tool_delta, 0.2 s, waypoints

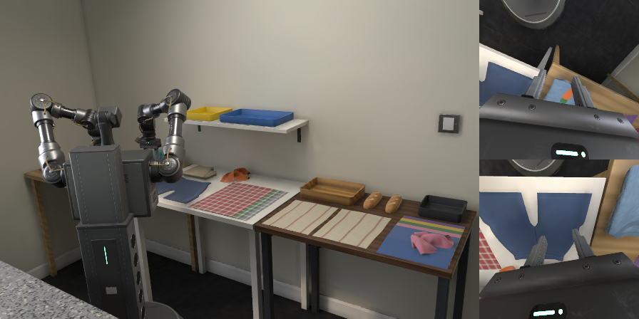R -521 663 2297, 0 100 0, -93 0 36, 50. L -773 663 2212, 0 100 0, -93 0 36, 50. Base. Camera 1645, -2 29 96, 100 6 0

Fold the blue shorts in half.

R501500500500500500500 L501500500500500500500 B510500448
